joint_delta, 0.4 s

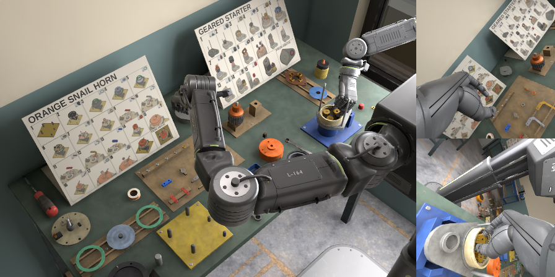R joints 80 61 -105 113 122 -60 -124, 365 -157 100, 20 36 -91, -87 49 0, 8, tips 13 24 104, 13 52 106, 6 37 53, -8 35 47, -18 35 43. L joints 100 74 -94 107 81 -59 22, 533 323 271, 0 0 -100, -97 26 0, 14, tips 13 -21 104, 13 -58 106, 5 -37 62, -8 -34 55, -18 -33 49. Torso joints 769. Base. Camera -176 865 1164, 51 -43 -74, -66 -75 -1

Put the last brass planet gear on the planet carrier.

R497499500497499501498492t500504499i501495499m500500500r500500500l500500500 L500500500500500500500501t500500500i500500500m500500500r500500500l500500499 B500500500
